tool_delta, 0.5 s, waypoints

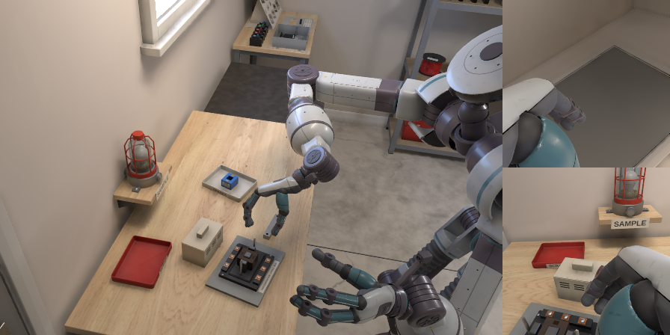R 80 936 933, -22 83 -52, -91 1 41, 62, tips 21 17 153, 30 99 155, 6 99 155. L 149 661 534, -90 -18 40, 34 27 90, 119, tips 21 13 152, 30 -130 154, 6 -130 154. Camera 1952, 3 61 79, 100 -5 0

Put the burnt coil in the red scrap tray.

R519510566499501499499t500500500i500500500m500499500 L500500500
